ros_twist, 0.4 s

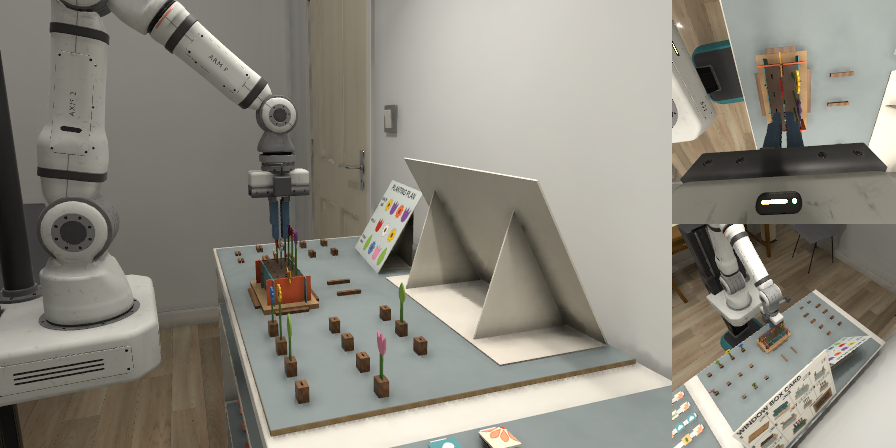R 409 -36 142, -1 0 -100, 100 -8 -1, 6. Camera 161 -956 359, 36 91 -21, 93 -37 -1

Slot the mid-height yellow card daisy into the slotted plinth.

twist: {linear: {x: -0.045, y: -0.154, z: 0.016}, angular: {x: 0.00, y: 0.00, z: 0.00}}
gripper: {position: 0.016}
